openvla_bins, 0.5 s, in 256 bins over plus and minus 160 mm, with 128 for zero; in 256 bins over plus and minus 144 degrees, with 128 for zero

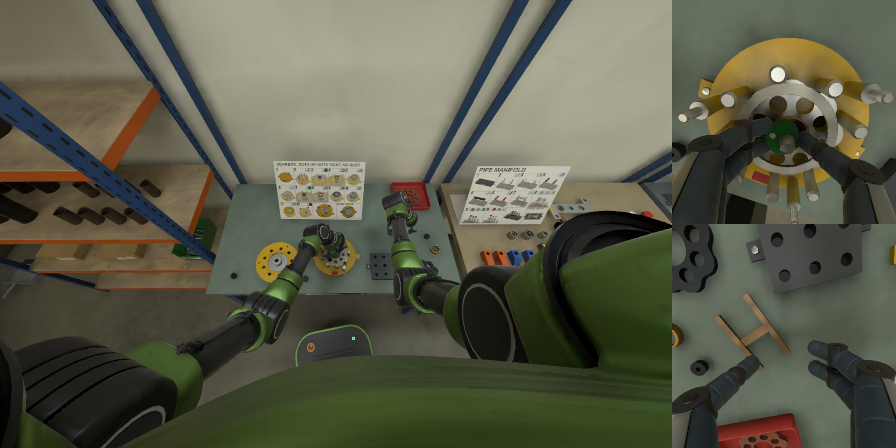R 288 39 1025, 0 49 87, -99 -12 6, 49, tips 0 -34 145, 12 33 147, -12 32 147. L -9 131 1025, -2 50 86, 95 -27 18, 24, tips 0 21 144, 12 -20 145, -12 -20 146. Base. Head -11 60. Camera 1827, 0 -50 -87

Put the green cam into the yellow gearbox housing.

206 143 119 128 119 112 100 128 128 128 128 128 128 128 128 128 125 110 95 128 128 128 61 128 142 133 128 115 132 128 115 132 128 128 128 128 128
